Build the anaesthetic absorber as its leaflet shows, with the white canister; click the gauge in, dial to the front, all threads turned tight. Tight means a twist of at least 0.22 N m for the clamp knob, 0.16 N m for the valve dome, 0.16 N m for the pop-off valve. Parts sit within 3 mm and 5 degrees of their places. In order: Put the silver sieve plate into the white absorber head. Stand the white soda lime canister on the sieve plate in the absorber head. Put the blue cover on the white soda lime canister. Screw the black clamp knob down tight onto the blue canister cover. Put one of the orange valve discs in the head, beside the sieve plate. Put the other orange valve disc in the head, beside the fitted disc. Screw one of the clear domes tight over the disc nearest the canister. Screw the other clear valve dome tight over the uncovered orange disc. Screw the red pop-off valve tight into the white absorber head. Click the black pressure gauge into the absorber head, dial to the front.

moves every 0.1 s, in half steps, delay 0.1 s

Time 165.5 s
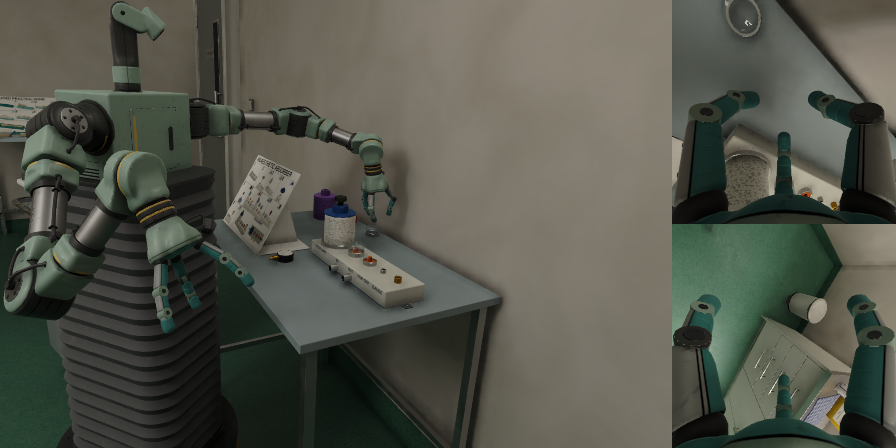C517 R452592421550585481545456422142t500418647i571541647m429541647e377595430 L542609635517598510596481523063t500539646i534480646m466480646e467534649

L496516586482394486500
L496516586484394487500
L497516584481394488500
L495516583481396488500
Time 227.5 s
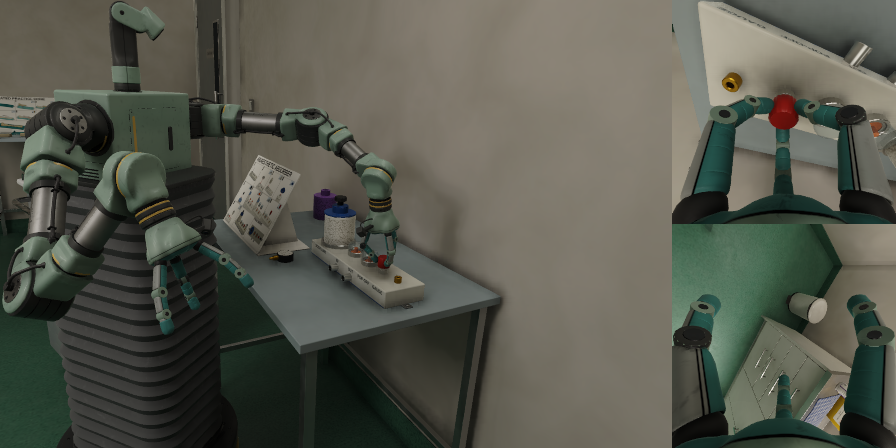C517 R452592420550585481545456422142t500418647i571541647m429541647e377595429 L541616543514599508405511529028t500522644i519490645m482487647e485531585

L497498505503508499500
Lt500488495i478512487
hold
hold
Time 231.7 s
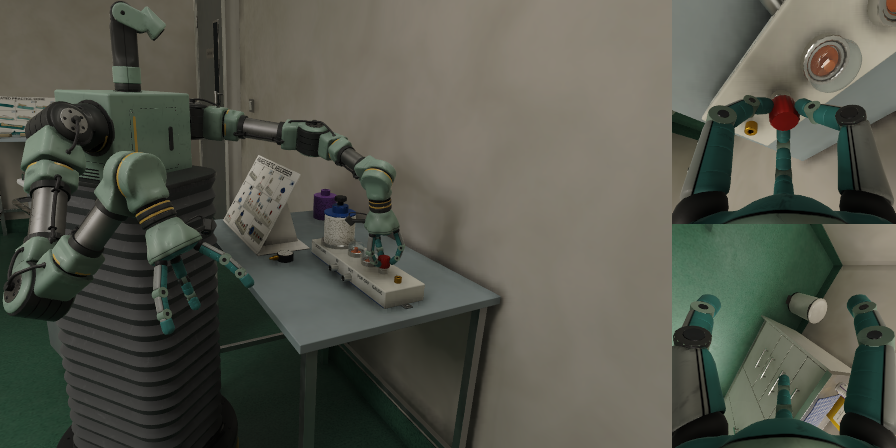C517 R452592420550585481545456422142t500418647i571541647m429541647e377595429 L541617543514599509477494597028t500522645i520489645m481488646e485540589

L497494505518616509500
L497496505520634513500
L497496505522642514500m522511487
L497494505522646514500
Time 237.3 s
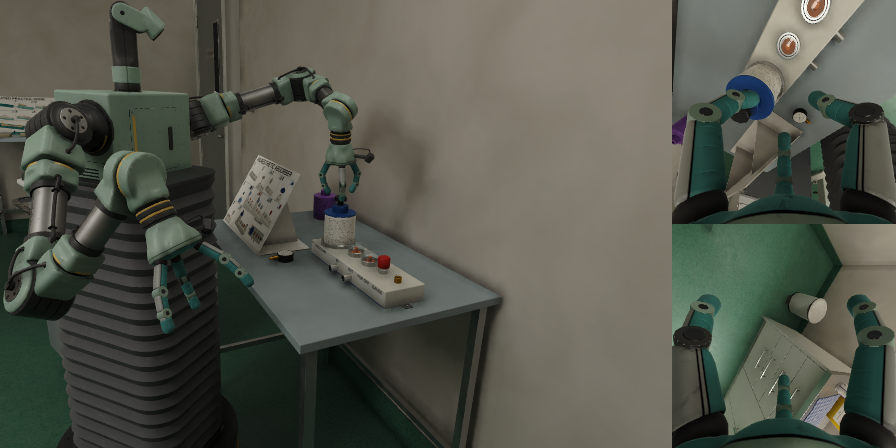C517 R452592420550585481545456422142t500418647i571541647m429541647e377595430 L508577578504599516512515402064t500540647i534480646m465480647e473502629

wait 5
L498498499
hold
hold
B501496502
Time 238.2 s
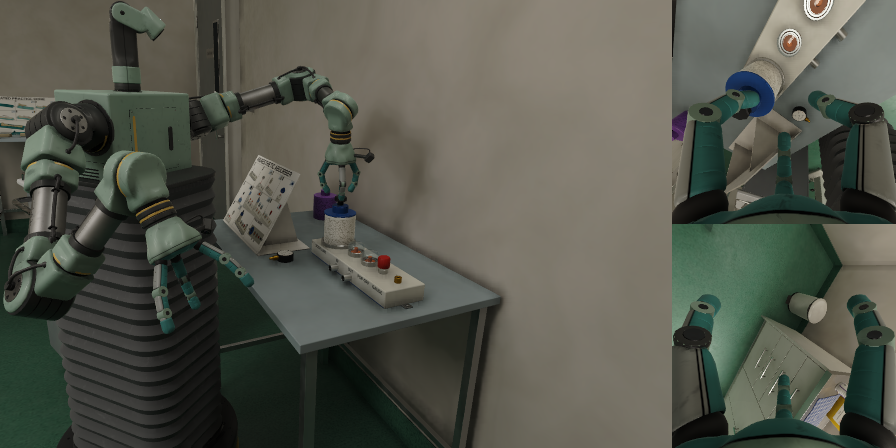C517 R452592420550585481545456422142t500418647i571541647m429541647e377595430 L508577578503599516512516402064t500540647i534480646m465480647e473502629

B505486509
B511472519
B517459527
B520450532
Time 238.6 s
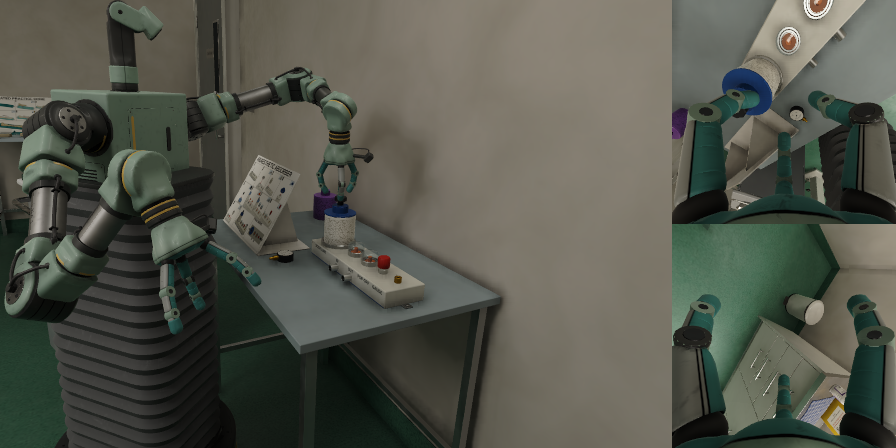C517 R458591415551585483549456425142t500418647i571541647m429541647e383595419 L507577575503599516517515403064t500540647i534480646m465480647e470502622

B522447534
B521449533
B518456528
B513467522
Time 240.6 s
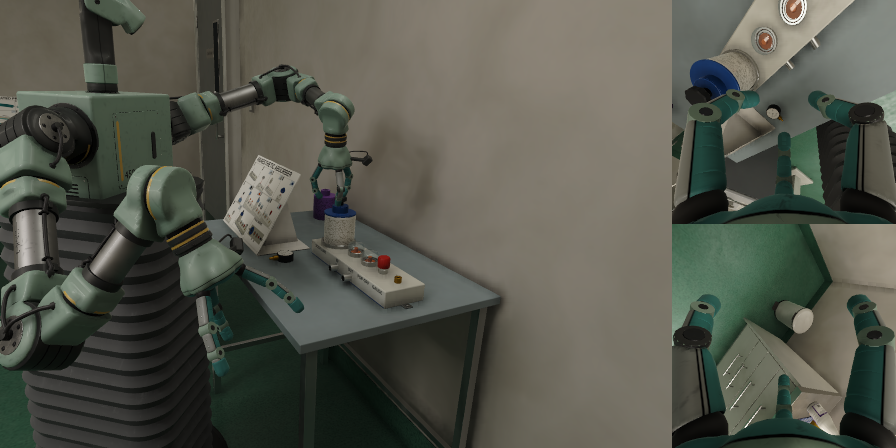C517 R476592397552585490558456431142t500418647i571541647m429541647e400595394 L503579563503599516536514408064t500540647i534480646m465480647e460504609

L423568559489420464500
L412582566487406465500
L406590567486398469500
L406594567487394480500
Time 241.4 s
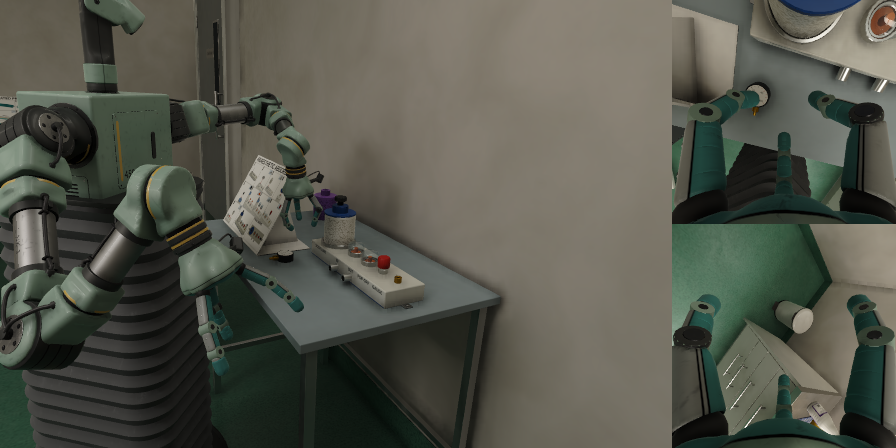C517 R475592397552585490558456431142t500418647i571541647m429541647e400595394 L476608583506598517599497488064t500540647i534480646m465480647e443527633

L435590549510414517500e502540501
L453578535510438513500
L471564521507462508500
L486542509
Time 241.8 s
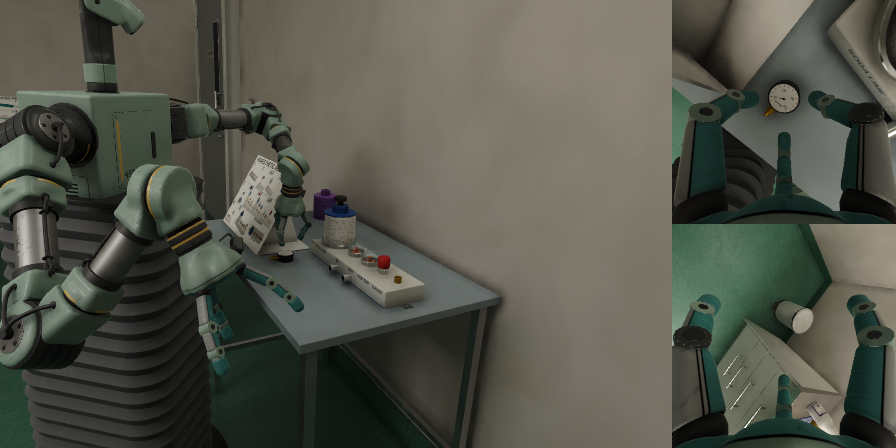C517 R476592397552585490558456431142t500418647i571541647m429541647e400595394 L468621590490597521596504527064t500540647i534480646m465480647e443532633

hold
hold
hold
L497498500500500500500
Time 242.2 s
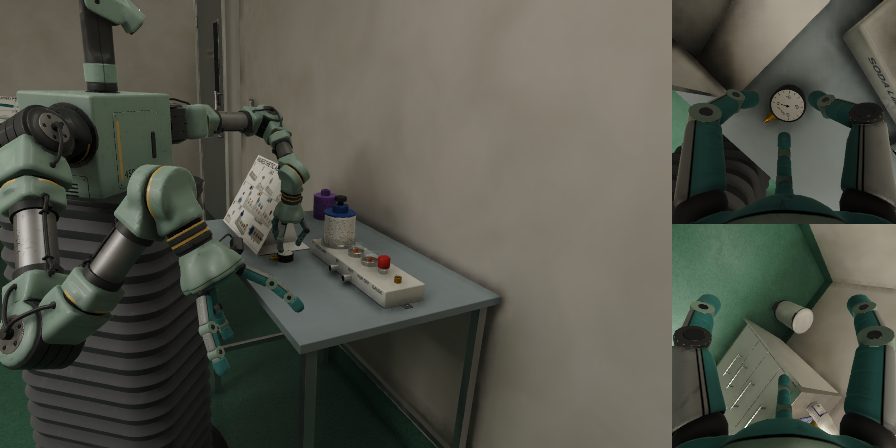C517 R476592397552585490558456431142t500418647i571541647m429541647e400595394 L467624591489597521595505530064t500540647i534480646m465480647e443534632

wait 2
L497512498
L498524496
L498536496
L498540499
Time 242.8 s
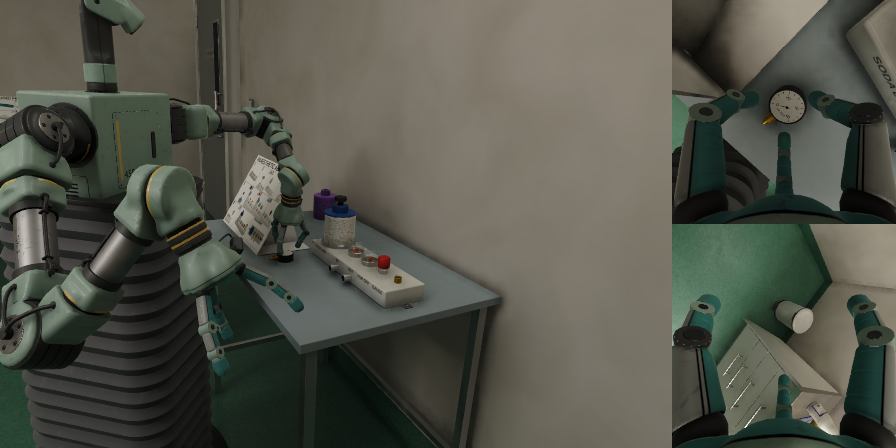C517 R475592397552585490558456431142t500418647i571541647m429541647e400595394 L467628590488597521595505530064t500540647i534480646m465480647e444535632

L498538499500500500500
L497534500
L498522499
hold
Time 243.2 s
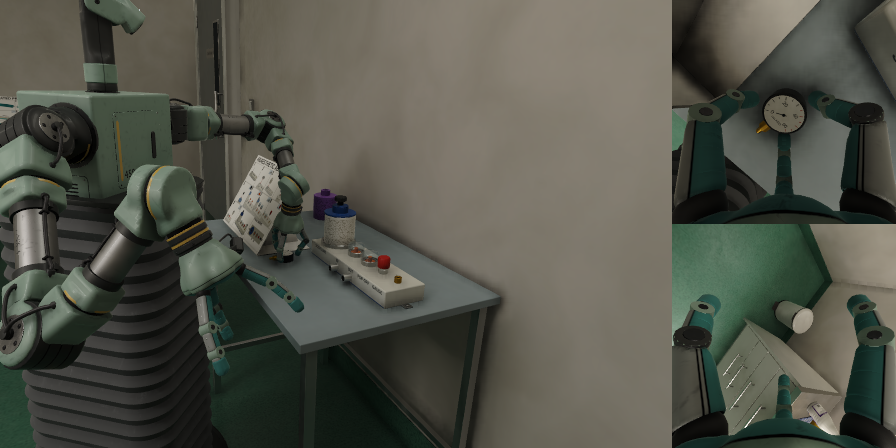C517 R476592397552585490558456431142t500418647i571541647m429541647e400595394 L467633590488597521595505530064t500540647i534480646m465480647e446538630

hold
L497500500t500496500i497502500m504502500
Lt500495500i496502500m504503500
Lt500495500m504503500
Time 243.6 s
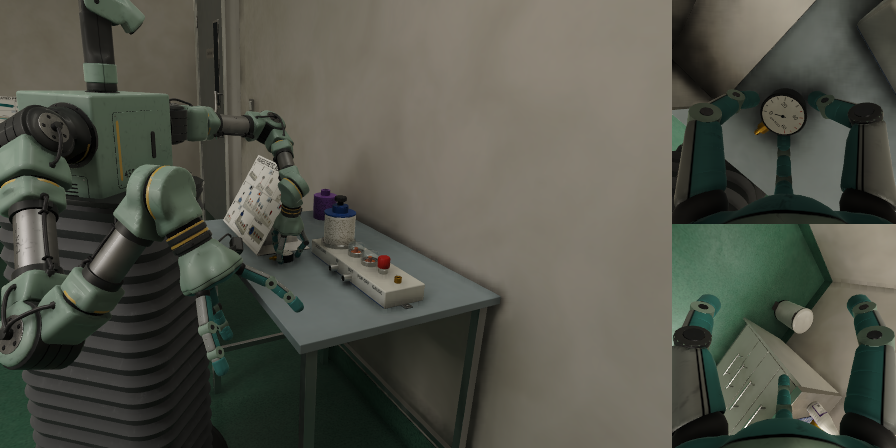C517 R475592397552585490558456431142t500418647i571541647m429541647e400595394 L467634590488597521595505530060t500538647i533481646m467481647e446538630

Lt500495500i496502500m504503500
Lt500495500i496502500m504503500
Lt500495500i496502500m504502500
Lt500499500i499501500m501501500
Lt500496498i495504498m506503498
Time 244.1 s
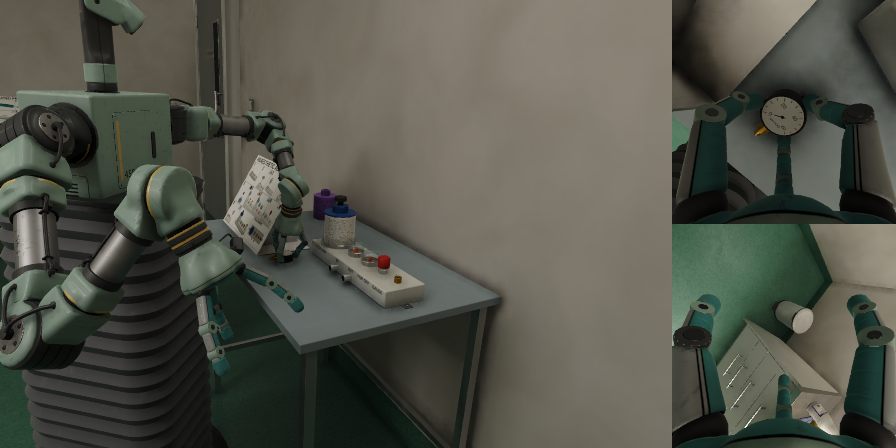C517 R476592397552585490558456431142t500418647i571541647m429541647e400595394 L467634590488597521595505530050t500532647i530482647m471483647e446539630

Lt500492497i490507496m511506496
Lt500490496i487507495m513508495
Lt500490497i488507496
hold
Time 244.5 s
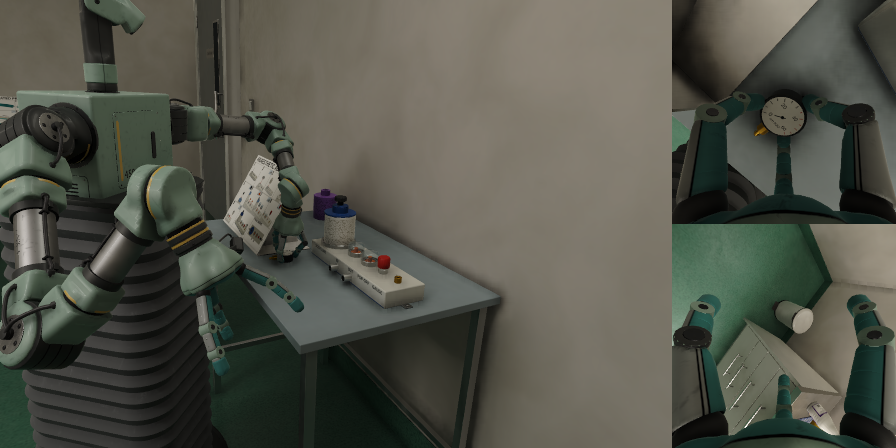C517 R476592397552585490558456431142t500418647i571541647m429541647e400595394 L467634590488597521595505530048t500531646i528483646m472484646e446539630

hold
hold
hold
L498496499
L500496497
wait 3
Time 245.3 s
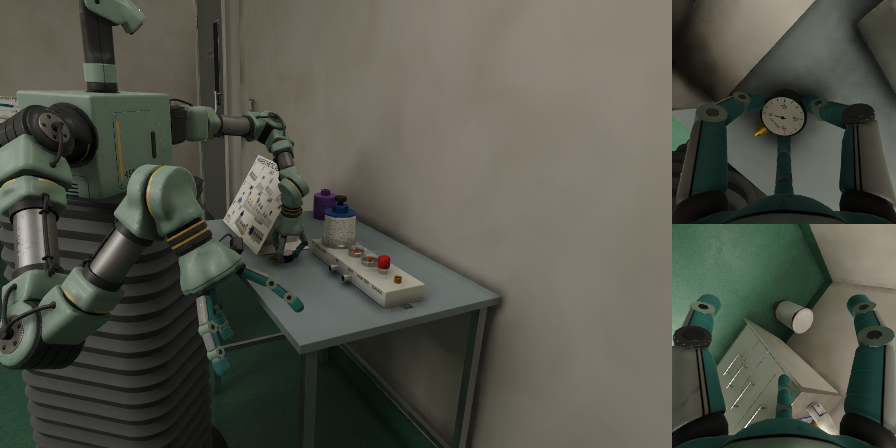C517 R476592397552585490558456431142t500418647i571541647m429541647e400595394 L467634590488597521595505530048t500531646i528483646m472484646e446539630

hold
L505498486
L512498474
L518498463
L520496457
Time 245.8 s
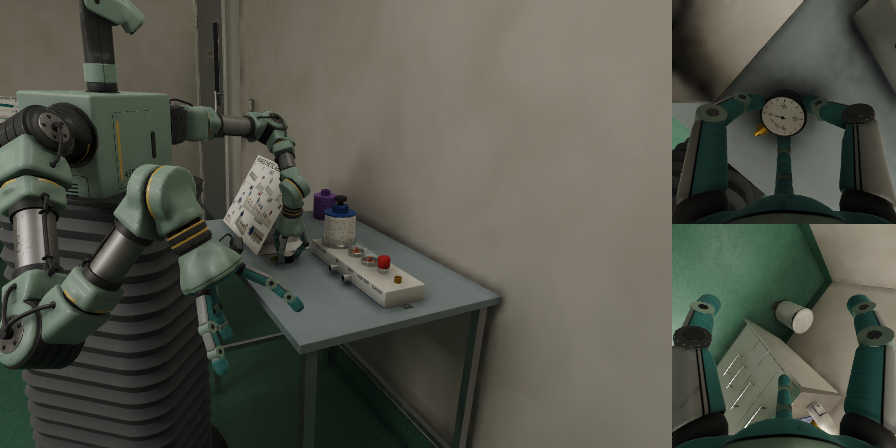C517 R475592397552585490558456431142t500418647i571541647m429541647e400595394 L468634588488597521595505530048t500531646i528483646m472484646e448539629

L520496457
L517496460t500493498i491505498m509506497
L513496472t500498499i497502499m503502499
Lt500501500i501500500m499500500
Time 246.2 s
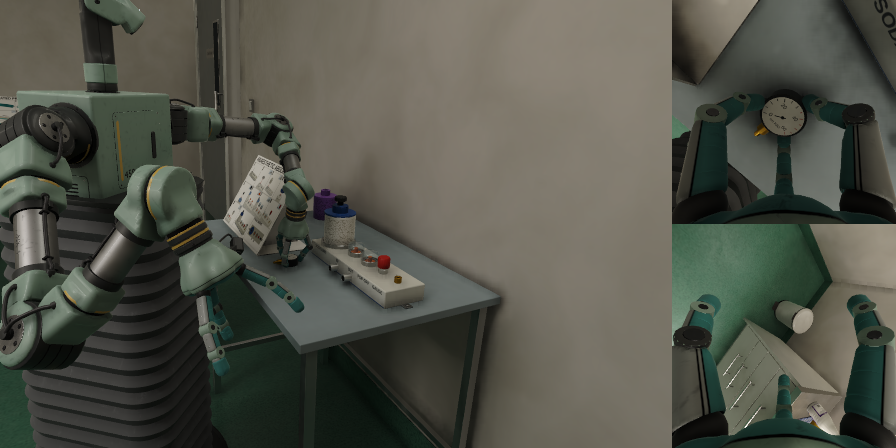C517 R476592397552585490558456431142t500418647i571541647m429541647e400595394 L472634581488597521595505530048t500532646i528483646m472484646e453540624

Lt500502500i502499500m498499500
Lt500503500i503498500m497498500
Lt500504500i503498500m497498500
Lt500508500i506496500m493496500
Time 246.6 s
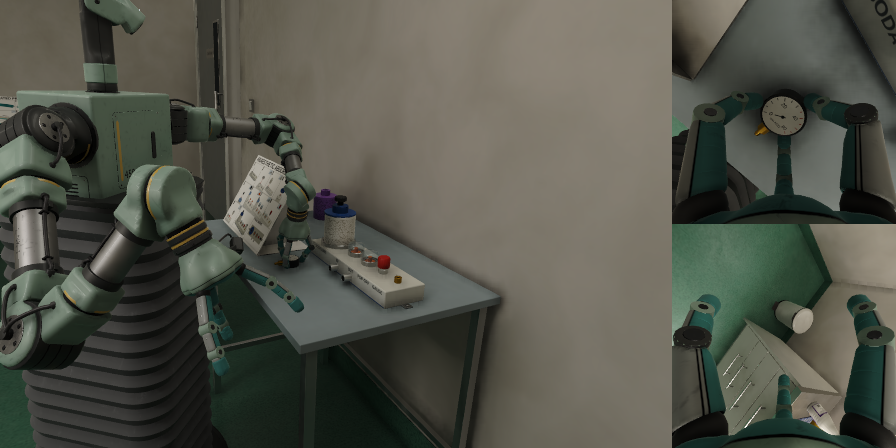C517 R476592397552585490558456431142t500418647i571541647m429541647e400595394 L472634580488597521595505530054t500535646i531482646m469483646e454540622

Lt500507500
hold
Li502499500m496498500
Lm497498501
Lm497498501
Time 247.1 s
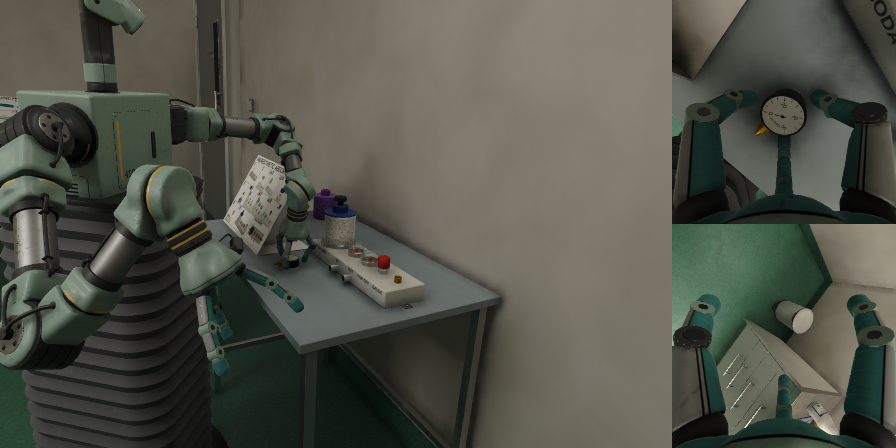C517 R476592397552585490558456431142t500418647i571541647m429541647e400595394 L472634580488597521595505530068t500542646i536479646m464479646e454540622

Lm497498501
hold
Lm497498501
Lm496498501
Lm496497501
L497490500
L497474500
L497456500497496498500t500501500m497498500
L497444500492490494500m501501499
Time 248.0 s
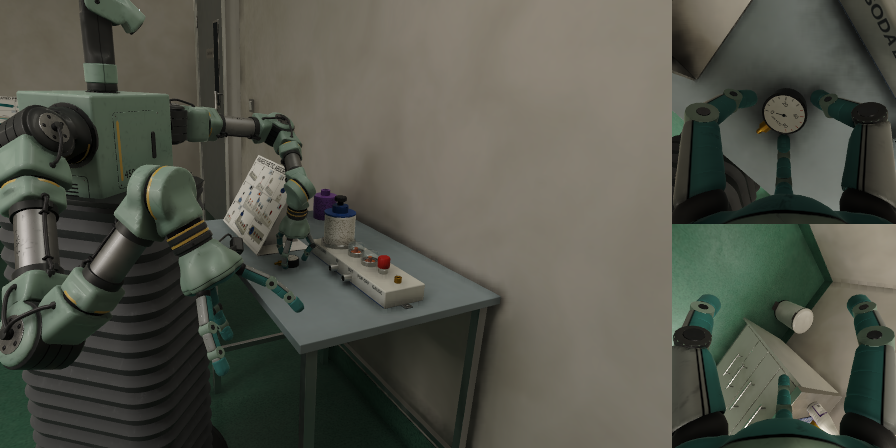C517 R476592397552585490558456431142t500418647i571541647m429541647e400595394 L472632580488597521595505530071t500542646i536479646m460477647e454539623

L496444502484482488500m502502499
L495450504478476483500
L495464506476472482500
L496478505476474482500
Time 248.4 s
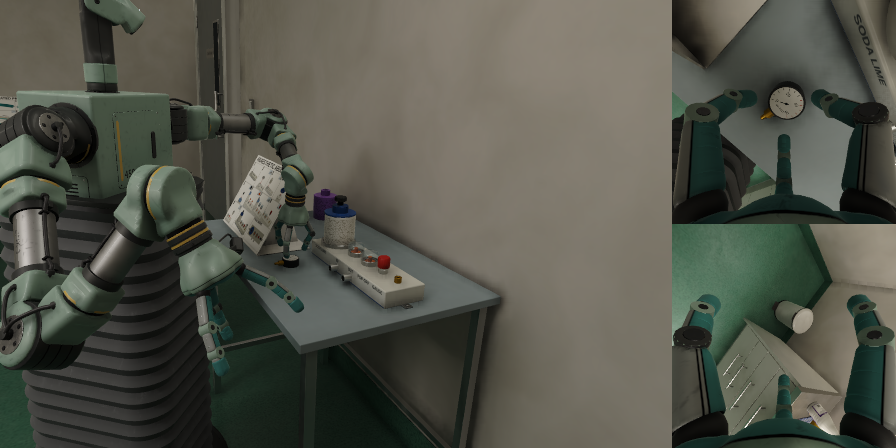C517 R476592397552585490558456431142t500418647i571541647m429541647e400595394 L472624580493599512592502539070t500543646i536479646m462478646e448536629

L496498505481478488500m501500500
L496516502486486492500
L497522500
hold
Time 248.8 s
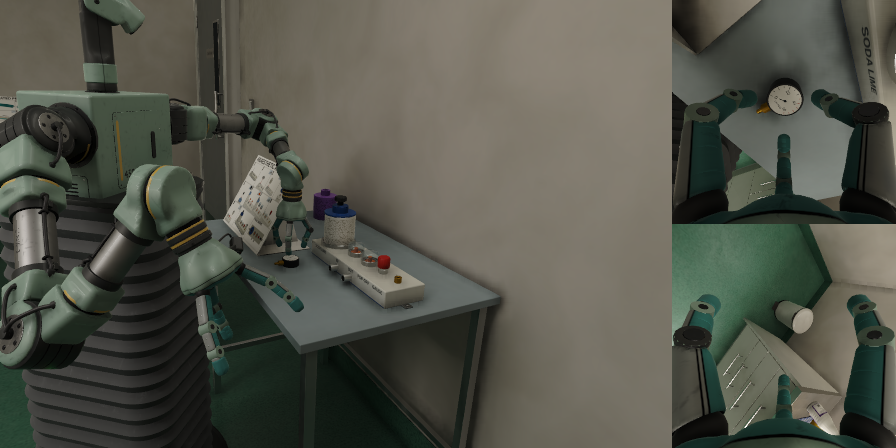C517 R475592397552585490558456431142t500418647i571541647m429541647e400595394 L472625581499600501587500549069t500543646i536479646m462478646e439537635

hold
hold
hold
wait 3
L498518499e510504493
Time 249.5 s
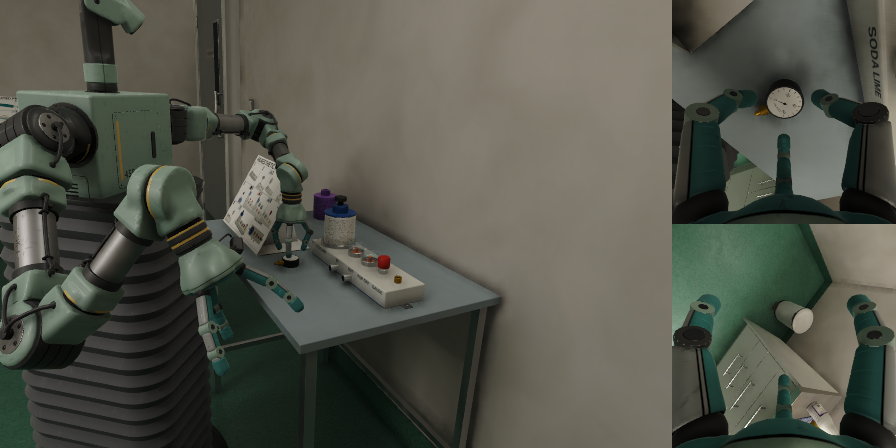C517 R476592397552585490558456431142t500418647i571541647m429541647e400595394 L472626581500600500587500550069t500543646i536479646m463478646e439538635

L498538499e516512489
L498550499e517518488
L500550500e518520486
L499532502e512512491
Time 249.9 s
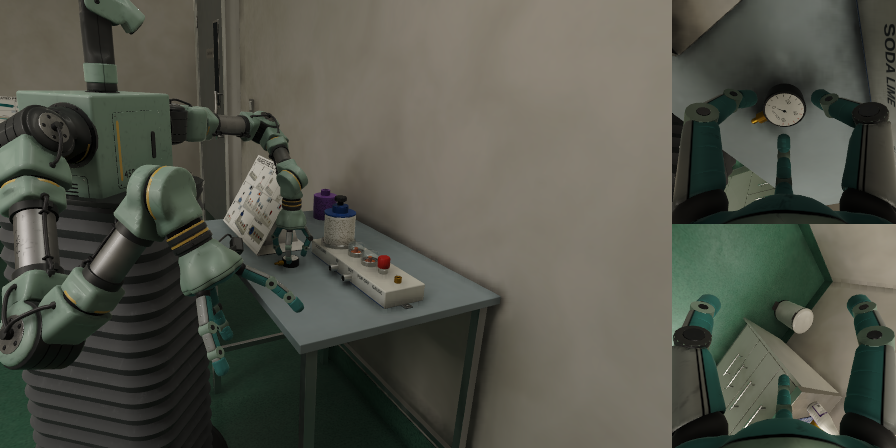C517 R476592397552585490558456431142t500418647i571541647m429541647e400595394 L472631581500600500587500549069t500543646i536479646m463478646e440539634

L497518500
hold
Lt500496500i497502500m503502500
Lm504503500
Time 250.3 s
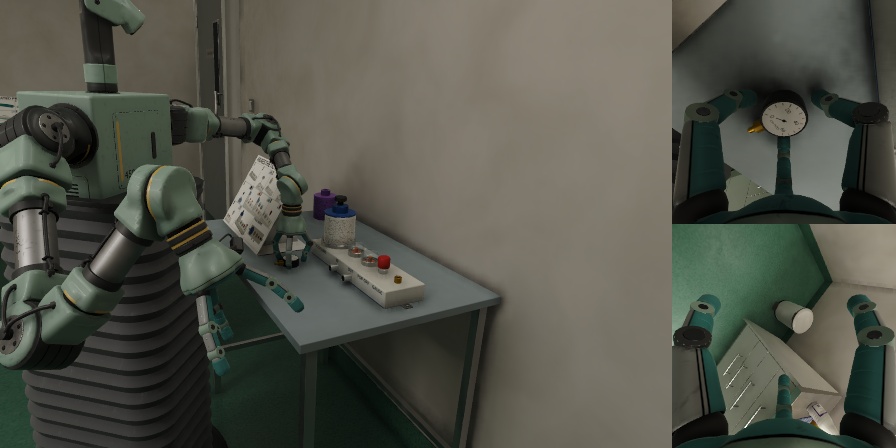C517 R476592397552585490558456431142t500418647i571541647m429541647e400595394 L472635581500600500587500549069t500543646i536479646m463478646e442541633

Lt500496500i496502500
Lt500496500i496502500m504502500
Lt500496500i496502500m504502500
Lt500496500i497502500m504502500
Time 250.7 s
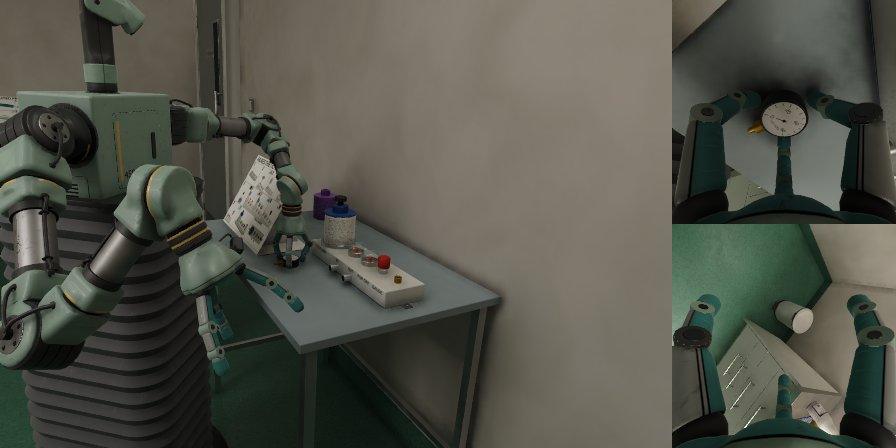C517 R476592397552585490558456431142t500418647i571541647m429541647e400595394 L472635581500600500587500549058t500537646i532481646m467481646e442541633

Lt500496500i497502500m504502500
Lt500496500i497502500m504502500
Lt500496500i497502500m504502500
Lt500501500i500500501m499500500
Lt500487496i484510494m517510493
Lt500473488i467519482m534520481
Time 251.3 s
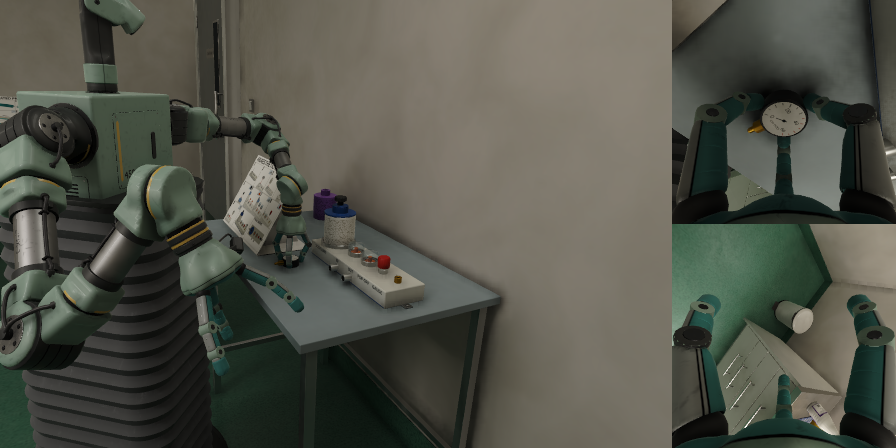C517 R476592397552585490558456431142t500418647i571541647m429541647e400595394 L472635581500600500587500549052t500534647i529483647m470483647e442541633

Lt500463480i457525468m544525468
Li458524469
Li459523470m542525469
Lt500465482
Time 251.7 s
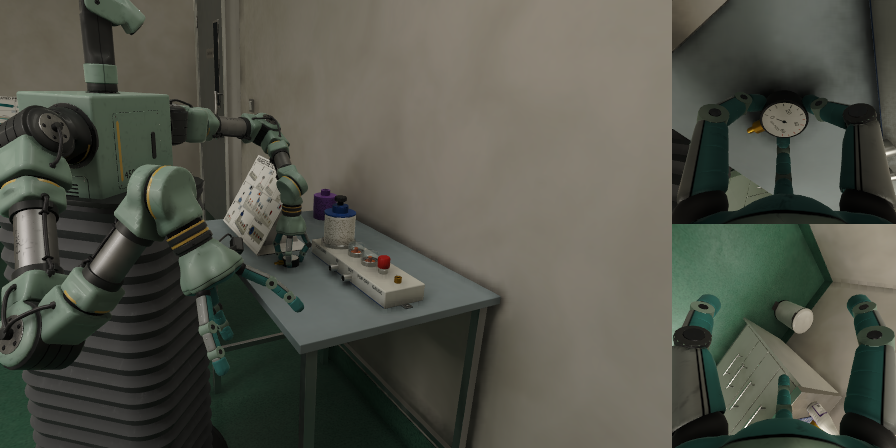C517 R476592397552585490558456431142t500418647i571541647m429541647e400595394 L472635581500600500587500549046t500531645i527485645m473483646e442541633

Lt500466482m541527469
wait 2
L498472499
L500446497
L505414486
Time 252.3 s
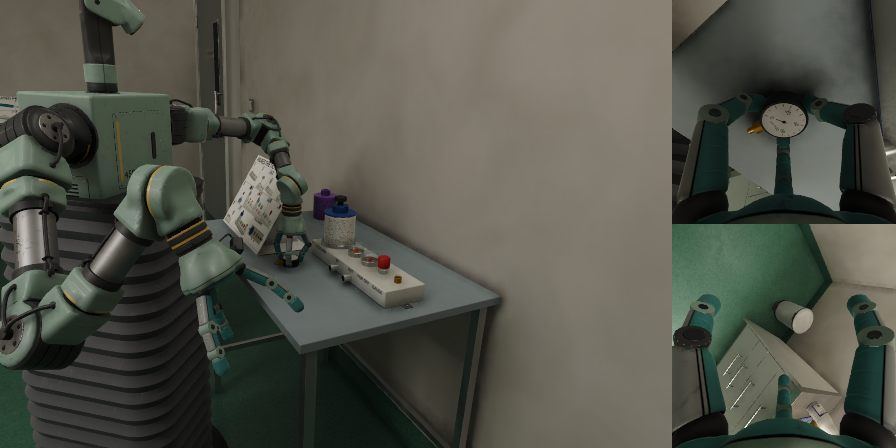C517 R476592397552585490558456431142t500418647i571541647m429541647e400595394 L472633581500600500587500549046t500531645i527484645m473483646e441540634

L509392474
L515376464
L517370455500500500500e521452486
L519370452e529446479
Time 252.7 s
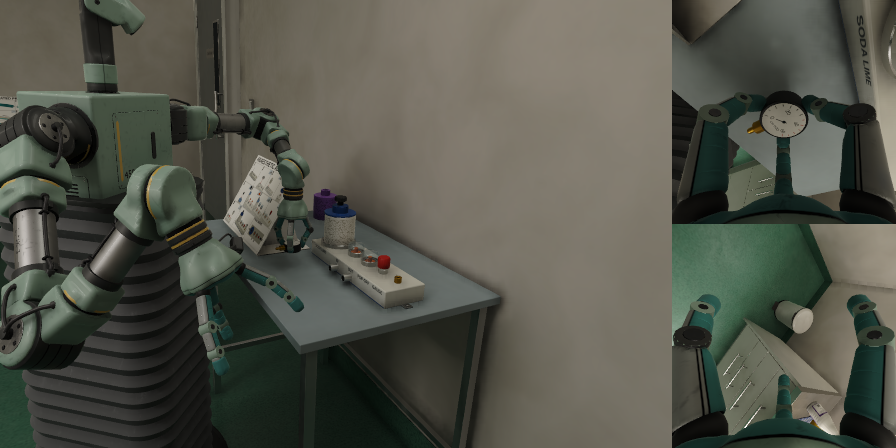C517 R475592397552585490558456431142t500418647i571541647m429541647e400595394 L474617577500600500587500550046t500531645i527484645m472483646e441533634

L519378452e533446473
Re503502502 L516398459
L511422468
L504450481
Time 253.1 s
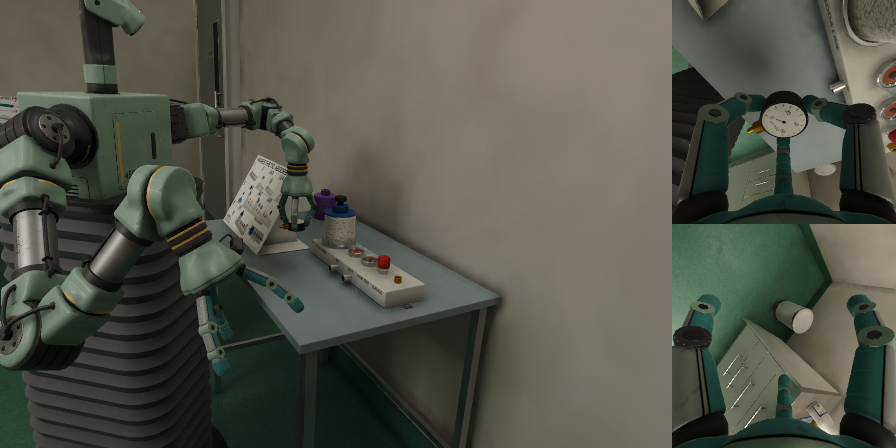C517 R476592397552585490558456431142t500418647i571541647m429541647e400595393 L477599570500600500587500549046t500531645i527484645m472483646e446525630

L502474491
hold
hold
hold
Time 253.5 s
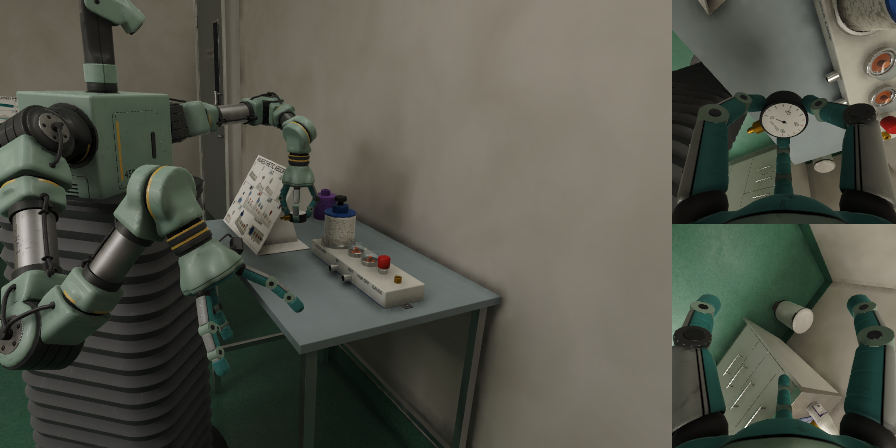C517 R476592397552585490558456431142t500418647i571541647m429541647e400595394 L478594568500600500587500549046t500531645i527484645m472483646e446524630

hold
R497502500 L497502500i458522470m541528469
R497514500e505518504 L497514500e503522500
R497532500e505536504 L497532500e503540500
R497552500e504556508 L497552500e504556498
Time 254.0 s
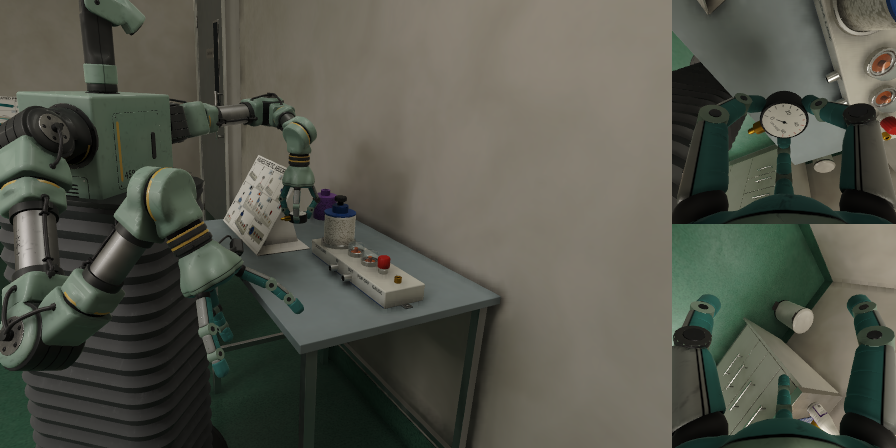C517 R475593397552585490558456431142t500418647i571541647m429541647e400596394 L478596568500600500587500549046t500531645i526484645m472484646e446524630

R498564499e504568515 L498564499e504562498
R498560499e504564511 L498560499e504560498
R498556499e504560508 L498556499i461524470m543526469e504558498
R497552500e503554502 L498550499e502554497
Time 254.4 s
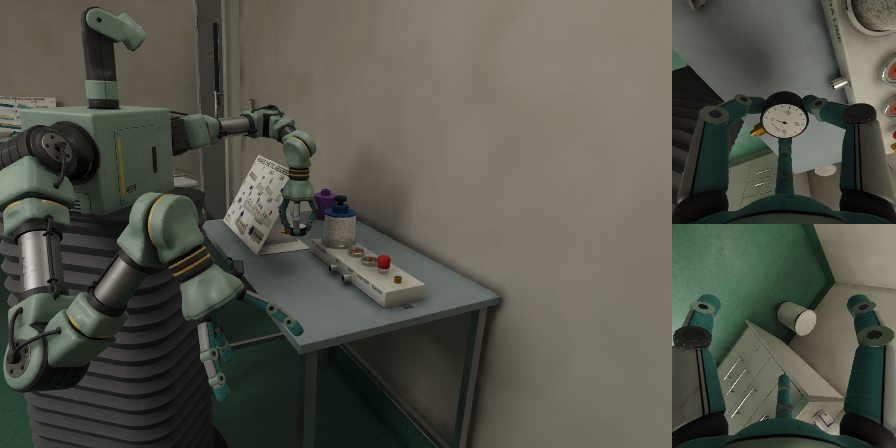C517 R476603397552585490558456431142t500418647i571541647m429541647e400605396 L478606568500600500587500549046t500531645i524482645m470485646e447534630

R497548500e504550498 L497546500e501552498
R497536500e506540489 L497536500i463526471m544523469e501546498
Re506524489
hold
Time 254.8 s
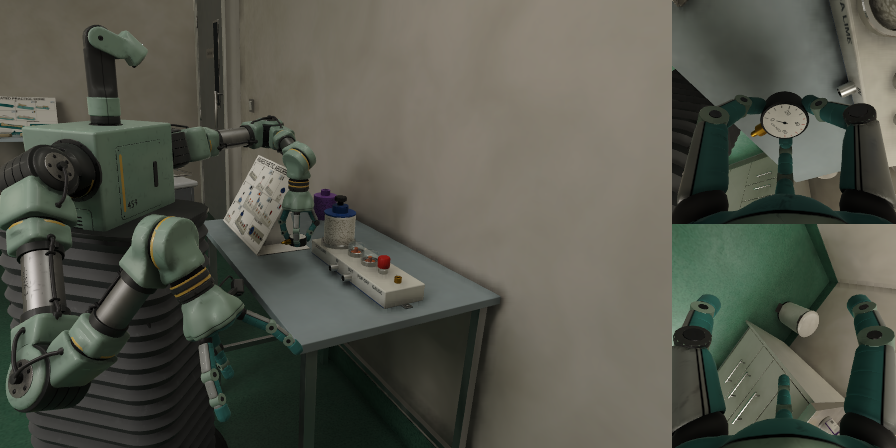C517 R476611397552585490558456431142t500418647i571541647m429541647e400613395 L478614568500600500587500549046t500531645i524483645m470485646e446542630

Lm545523468
hold
hold
R497500500 L504484495491506498500
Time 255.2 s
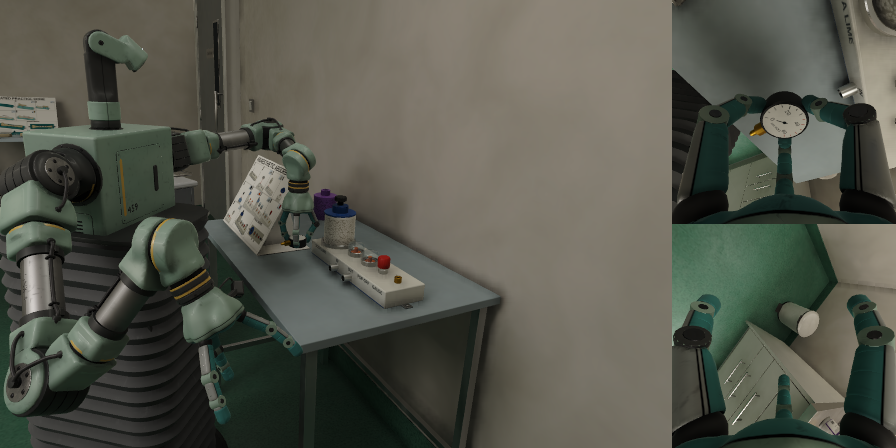C517 R476611397552585490558456431142t500418647i571541647m429541647e400614394 L478614568500600500587500549046t500531645i525483645m471485646e446544630

L510466493483512500500
L521444489470522500500
L528430486461528498500
L534420485452534497500
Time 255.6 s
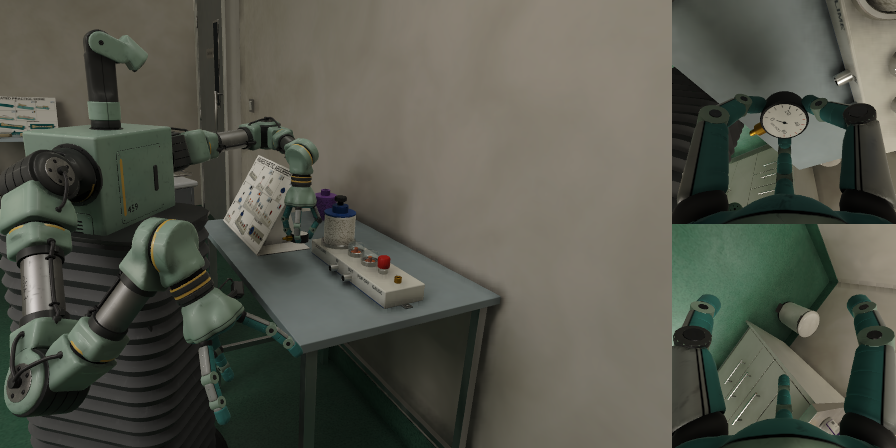C517 R475612397552585490558456431142t500418647i571541647m429541647e400614394 L480609567499599490590505543046t500531645i525483645m471485646e444544631

L535414484449534494500i462526471
L535412484447534490500
L536416482448532486500
L536422482449526484500
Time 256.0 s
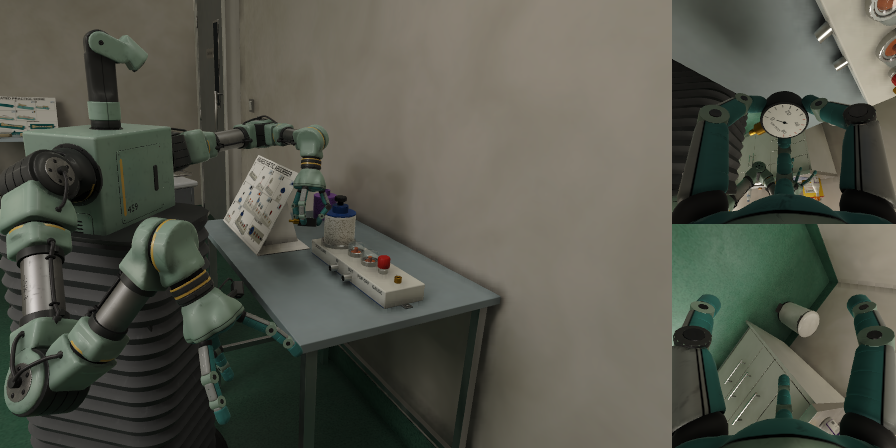C517 R475612397552585490558456431142t500418647i571541647m429541647e400614394 L486596563498593463597511523046t500531645i525484645m472484646e439544635

L536430482449520481500
L536438482450514480500
L533446483451510478500
L533452483453506477500
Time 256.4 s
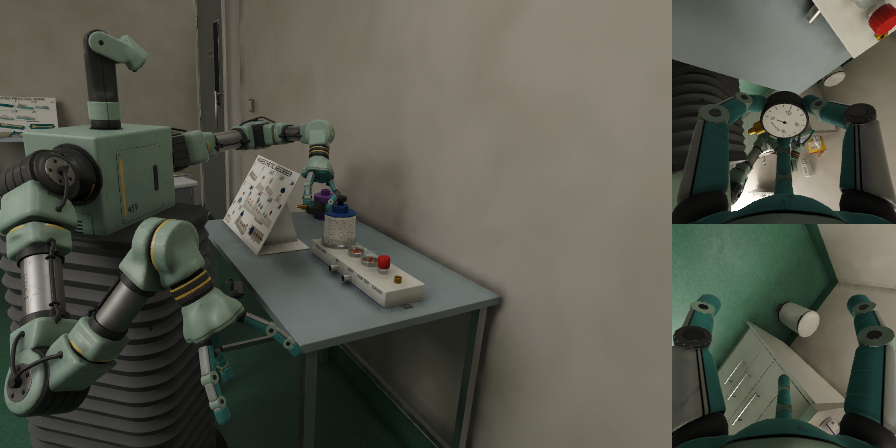C517 R475612397552585490558456431142t500418647i571541647m429541647e400614394 L493584559502577437600504508046t500531645i526485645m472483646e435546638

L533454483453502477500
L534456481451498475500
L536460479454496475500
L536464479458488473500
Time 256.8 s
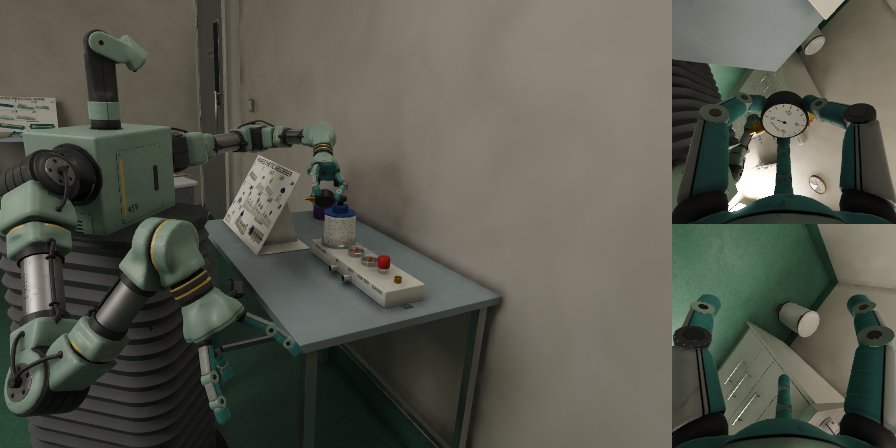C517 R475612397552585490558456431142t500418647i571541647m429541647e400614394 L498577556509560421600495507046t500531645i526485645m472483646e433548639

L535466477463482469500
L533472477466476469500
L533476477469472469500
L533480477470470470500
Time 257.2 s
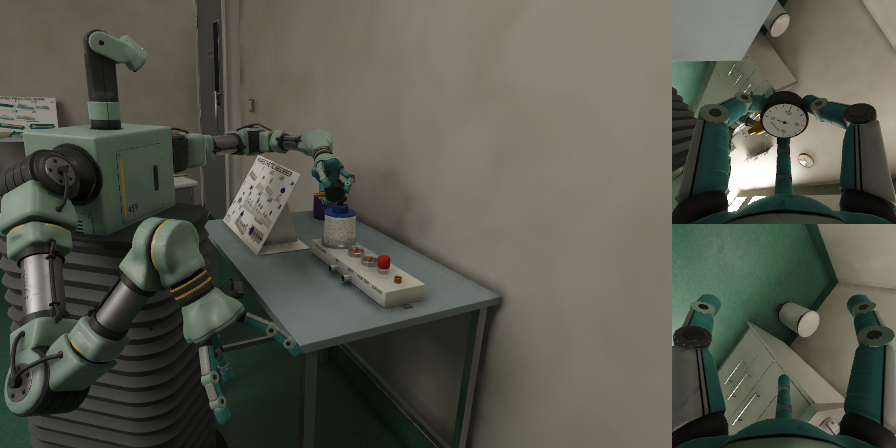C517 R475612397552585490558456431142t500418647i571541647m429541647e400614394 L506571552528537411596480521046t500531645i526485645m472483646e429552641

L533480477472468471500
L534482478475466471500t499466483i460523471m543526468
L534486475479464471500
L530490477487466478500
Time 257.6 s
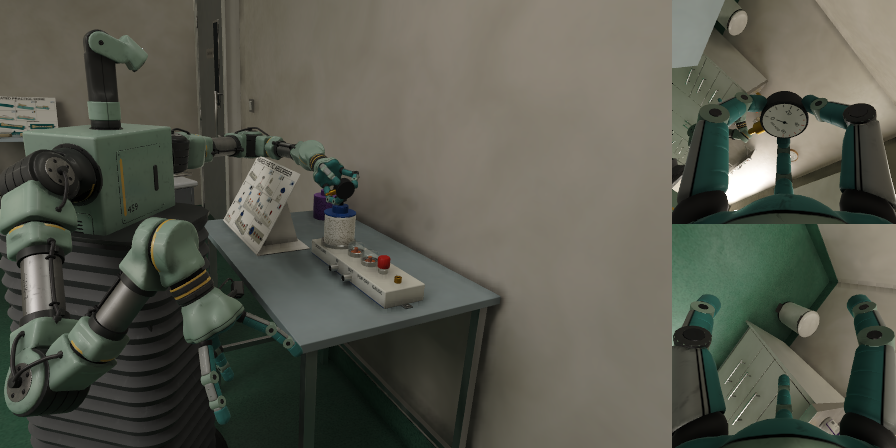C517 R475612397552585490558456431142t500418647i571541647m429541647e400614394 L512568548548518414586470541046t500531645i526485645m472484646e428555642

L524496481495470484500
L518494483500472487500
Re503502502 L515494484502472487500e525448487
L519494482504466485500
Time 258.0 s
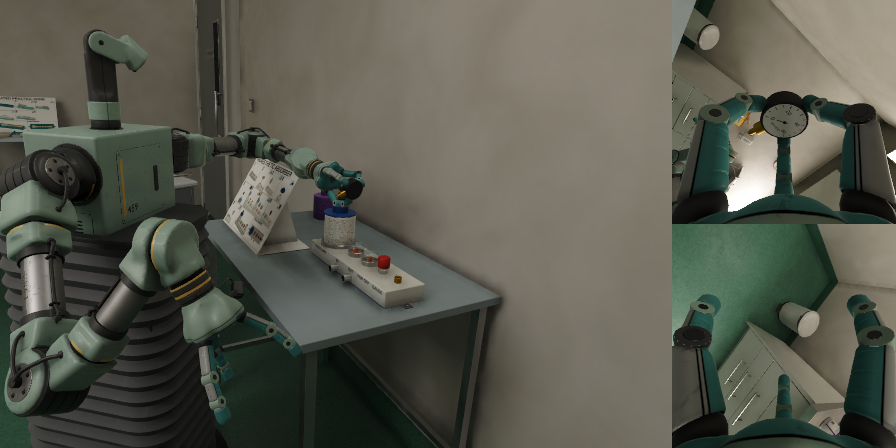C517 R476612397552585490558456431142t500418647i571541647m429541647e400614394 L516568546561513421577465553046t500531645i526485645m472484646e429554641

L524500481506460482500
L529506482507454480500
L530508480506452479500
L531510479509450479500
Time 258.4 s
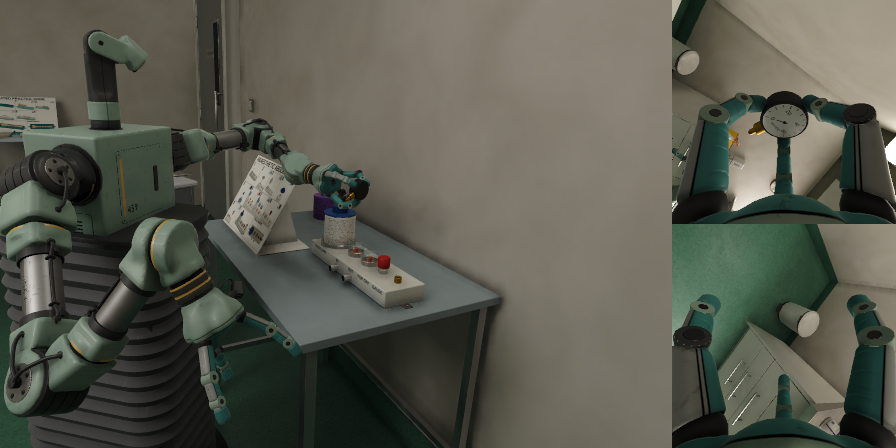C517 R475612397552585490558456431142t500418647i571541647m429541647e400614394 L521568543577507436560457567046t500531645i526485645m472484646e436545637

L533512477513450480500
L534516475521450486500
L532518474529452492500
L532520474535450494500
